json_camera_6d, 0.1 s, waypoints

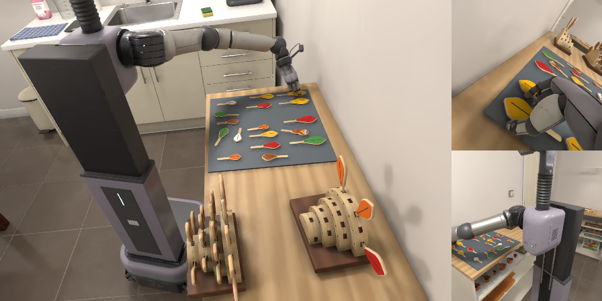R 301 -249 1256, 44 66 61, 2 67 -74, 34, tips 13 8 105, 12 71 105, 5 37 62, -8 34 55. Base. Camera 712, -11 -74 -67
{"arm": {"position": [0.301, -0.249, 1.256], "rotation": [0.898, -0.339, -0.279, 0.021, 0.668, -0.744], "gripper": 0.034, "thumb": [0.013, 0.008, 0.105], "index": [0.012, 0.071, 0.105], "middle": [0.005, 0.037, 0.062], "ring": [-0.008, 0.034, 0.055]}, "base": [0.000, 0.000, 0.000]}

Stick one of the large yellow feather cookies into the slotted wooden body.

{"arm": {"position": [0.302, -0.245, 1.259], "rotation": [0.897, -0.348, -0.272, 0.033, 0.666, -0.745], "gripper": 0.033, "thumb": [0.013, 0.007, 0.105], "index": [0.012, 0.071, 0.106], "middle": [0.005, 0.037, 0.062], "ring": [-0.008, 0.034, 0.055]}, "base": [0.000, 0.000, 0.000]}
